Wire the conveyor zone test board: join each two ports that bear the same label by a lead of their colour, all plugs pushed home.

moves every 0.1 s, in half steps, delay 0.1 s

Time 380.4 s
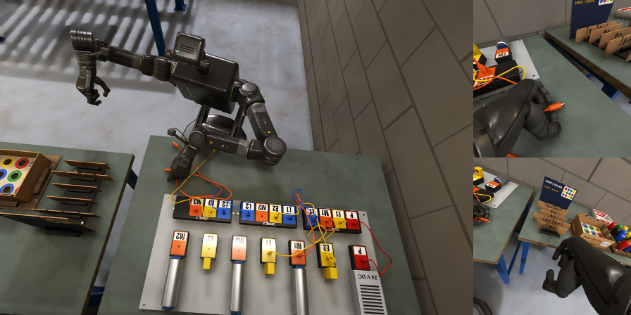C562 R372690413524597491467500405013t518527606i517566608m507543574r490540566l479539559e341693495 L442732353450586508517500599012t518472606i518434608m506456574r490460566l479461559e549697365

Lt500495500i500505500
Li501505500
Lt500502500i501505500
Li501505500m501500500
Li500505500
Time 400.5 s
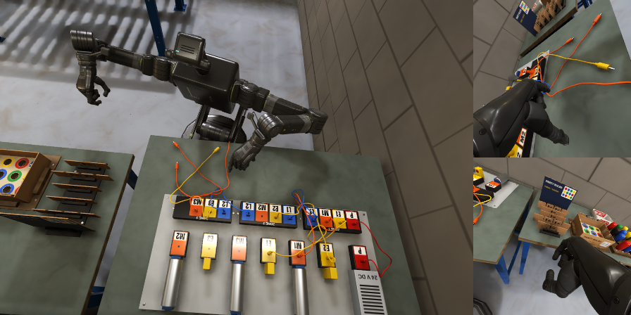C562 R372690413524597491467500405013t518527606i517566608m507543574r490540566l479539559e341693495 L518713356508599486588500548070t515511623i515396624m506456574r490460566l478461559e599696406

L495498510500506500500t500487501i500511500
L489498525503514501500i500509500
L482498540505522503500i500512500
L477498552508526504500t500499498i500513500
L473498557509530503500t500493499i500512500
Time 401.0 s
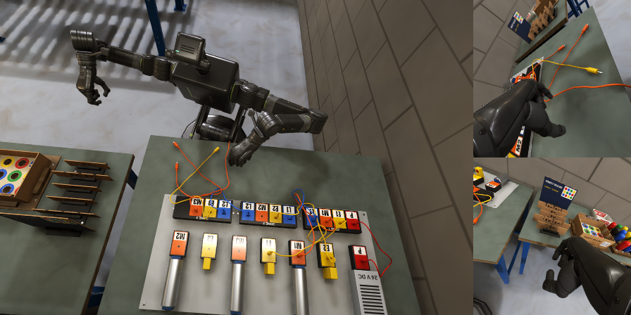C562 R372690413524597491467500405013t518527606i517566608m507543574r490540566l479539559e341693495 L515713361506599487593500538043t515496625i515418625m506456574r490460566l478461559e599696406

L471498560509532503500t500490499i500512500
L471498560509532503500t500489500i500512500
L471500558509532503500t500489500i500505500
L473506557511532501500t500490500i500505500e492492488
L475514557511532501500t500490500e492490488
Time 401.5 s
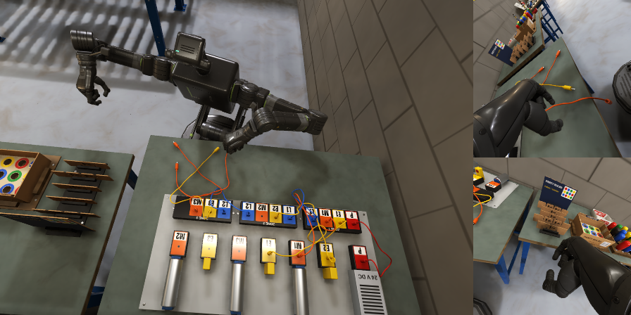C562 R372690413524597491467500405013t518527606i517566608m507543574r490540566l479539559e341693495 L508713376501600494599500511021t515482624i515433625m506456574r490460566l478461559e598696404

Re499502496 L480528547509526501500t500493500i500501500
L487546530504518501500t501489498i502513497m500500499r500500499l501500499
L494550515504510501500t500499500i500501500m500500501r501500500l501500500
L497536505t500499500i500501500m500500501
L501524504500500500500t501485495i502512495m500500498r500500498l500500499
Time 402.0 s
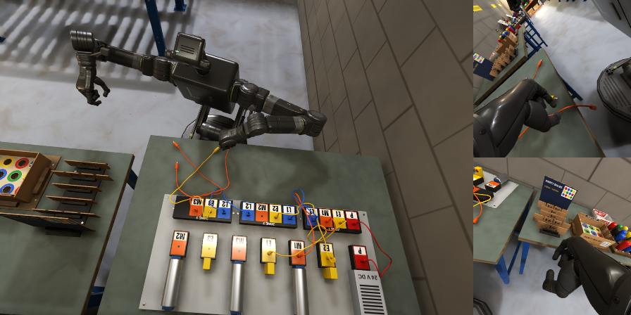C562 R372690413524597491467500405013t518527606i517566608m507543574r490540566l479539559e341693495 L504722385500600500600500493007t516471624i516441625m506457574r490460566l479461559e597697403

L503514501t499499500i499497500m500500499r499500500l500500501
L502508499t499502501l500500501
L500502500t499507503i498489503m500500501r500500501l500500501
Lt500503501i499496501m500500501
hold
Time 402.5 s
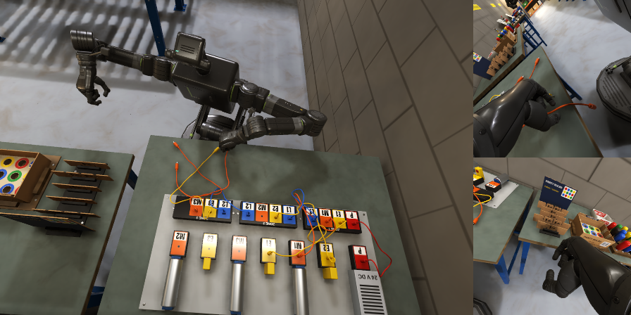C562 R372690413524597491467500405013t518527606i517566608m507543574r490540566l479539559e341693495 L504726385500600500600500493009t515470624i515437625m506456574r490460566l479461560e598698404

hold
hold
hold
hold
Lt500497500i500503500
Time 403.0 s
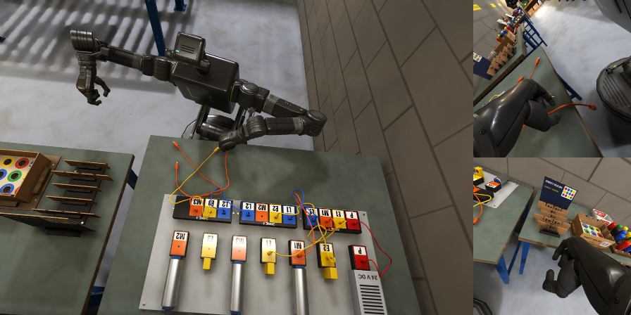C562 R372690413524597491467500405013t518527606i517566608m507543574r490540566l479539559e341693495 L504726385500600500600500493009t515470624i515436625m506456574r490460566l479461560e598698404

Lt500495500i501504500
Li501504500
Lt500496500i501504500
Lt500496500i500504500
Lt500496500i500504500
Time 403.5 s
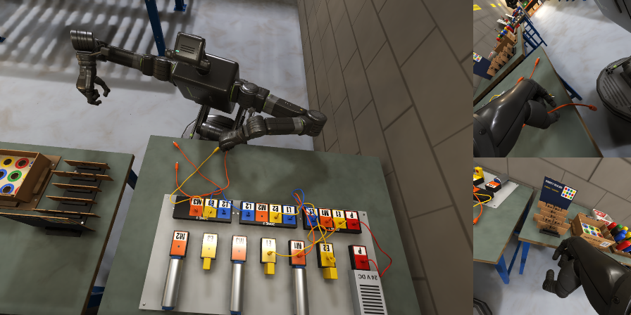C562 R372690413524597491467500405013t518527606i517566608m507543574r490540566l479539559e341693495 L504726385500600500600500493001t515465624i516441625m506456574r490460566l479461560e598698404

Lt500496500i500504500
Lt500496500i501504500
Lt500496500i501505500
Lt500495500i501505499
Lt500493500i501506499
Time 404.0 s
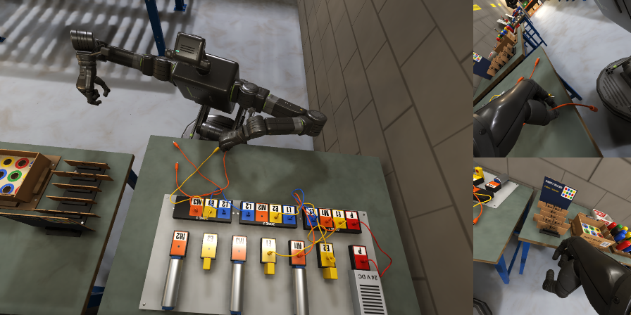C562 R372690413524597491467500405013t518527606i517566608m507543574r490540566l479539559e341693495 L504726385500600500600500493000t515461625i517446626m506456574r490460566l479461560e598698404

Li501507498
Lt500496499i500504499
Lt501487496i502515495m500500498r500500499l500500499
Lt502478492i504523491m500500497r500500497l501500497
Lt502473489i504526488m500500497
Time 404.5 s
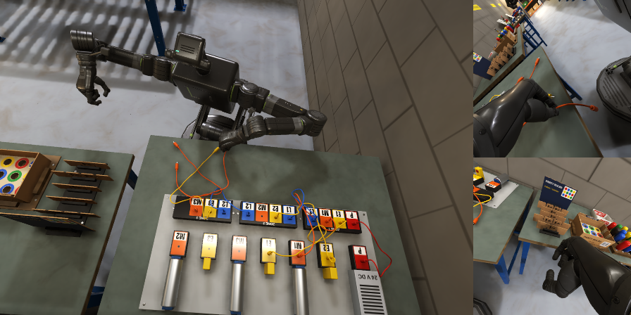C562 R372690413524597491467500405013t518527606i517566608m507543574r490540566l479539559e341693495 L504726385500600500600500493000t515458626i517448626m506456573r490460565l478461559e598698404

L501496502m500500497r500500497l501499497
L501492502m500500497r500500497l501500497
L503482501i504524488m500500497l500500498
L503466501m500500497r500500497l500500498e498486494
L504454499m500500497l500500498e495482491
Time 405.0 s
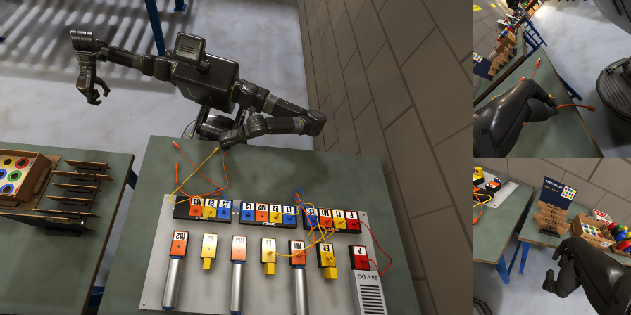C562 R372690413524597491467500405013t518527606i517566608m507543574r490540566l479539559e341693495 L504723385500600500600500493000t515457625i517448626m506456568r490460561l479461555e598698404

L505448496m500500497r500499497l500499498e492484488
L508450493m500500497l500499498e492490488
L513452489m500500497e493490492
L518456485m500499498r500499499l500499499e496492495
Re502500499 L523458480l500499499e497490499
